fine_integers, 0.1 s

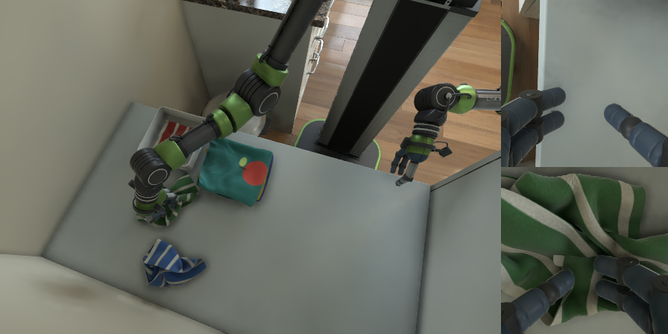R 669 -469 21, -5 0 -100, -98 18 5, 17, tips 0 -17 145, 12 16 146, -12 16 146. L 283 148 52, 42 6 -91, 90 14 42, 34, tips 0 26 145, 12 -25 147, -12 -25 147. Base. Camera 709 -109 831, -32 -20 -93, -43 90 -5
66866,-46876,2054,19924,-23843,-537,1663,0,-1736,14501,1151,1648,14625,-1152,1626,14596,28286,14774,5203,18355,21395,4725,3351,0,2595,14544,1151,-2462,14680,-1152,-2469,14706,0,0,0

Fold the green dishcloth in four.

66892,-46871,2137,19999,-23828,-531,2285,0,-2247,14586,1151,1958,14650,-1152,1923,14667,28301,14763,5200,18350,21393,4720,3356,0,2602,14539,1151,-2473,14674,-1152,-2479,14700,20,0,0
